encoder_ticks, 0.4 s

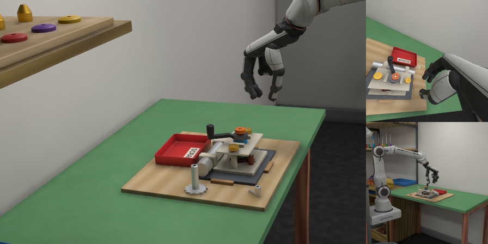R joints 15 -11 114 -9 47 -16, 563 -106 192, -1 1 -100, 98 -22 -1, 34, tips 22 39 176, 34 94 178, 9 94 178, -14 57 94, -30 55 85. Torso joints 324. Base. Camera -66 1254 659, 52 -78 -34, -84 -53 -6
2221,1928,3341,1941,2582,1866,34,22,39,176,34,94,178,9,94,178,-14,57,94,-30,55,85,324,0,0,2048

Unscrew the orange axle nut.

2084,1944,3347,1609,2646,2379,33,21,39,176,34,93,178,9,94,178,-14,57,94,-30,55,84,324,0,0,2048
